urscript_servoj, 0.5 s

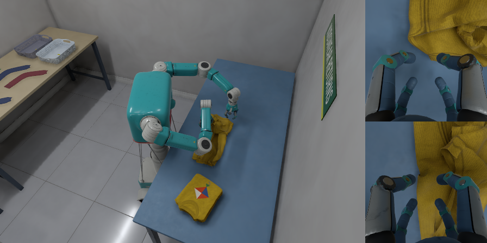R joints 63 14 -58 102 61 -105 153, 368 8 72, 5 5 -100, 42 -91 -3, 47, tips 0 -30 123, 30 0 123, 0 30 123, -30 0 123. L joints 83 28 -80 64 -92 79 -100, 557 107 64, 2 -1 -100, -89 -46 -1, 48, tips 0 30 123, 30 0 123, 0 -31 123, -31 0 123. Torso joints 427. Base. Camera 267 -1111 1383, -4 66 -75, 100 2 -4
servoj([1.0952, 0.2530, -1.0181, 1.7797, 1.0637, -1.8256, 2.6742]) # right
rq_move(159) # right
set_thumb([0.000, -0.030, 0.123]) # right
set_index([0.030, 0.000, 0.123]) # right
set_middle([0.000, 0.030, 0.123]) # right
set_ring([-0.030, 0.000, 0.123]) # right
servoj([1.4490, 0.4873, -1.4003, 1.1250, -1.5973, 1.3754, -1.7429]) # left
rq_move(159) # left
set_thumb([0.000, 0.030, 0.123]) # left
set_index([0.030, 0.000, 0.123]) # left
set_middle([0.000, -0.031, 0.123]) # left
set_ring([-0.031, 0.000, 0.123]) # left
set_torso([0.427])
set_base([0.000, 0.000, 0.0000])

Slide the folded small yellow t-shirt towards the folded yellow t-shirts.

servoj([1.2165, 0.0488, -1.0262, 1.4555, 1.0213, -1.7207, 2.6044]) # right
servoj([1.4724, 0.4046, -1.4004, 1.0570, -1.5988, 1.3785, -1.7633]) # left
rq_move(158) # left
set_thumb([0.000, 0.031, 0.123]) # left
set_torso([0.428])
set_base([0.000, 0.000, 0.0001])
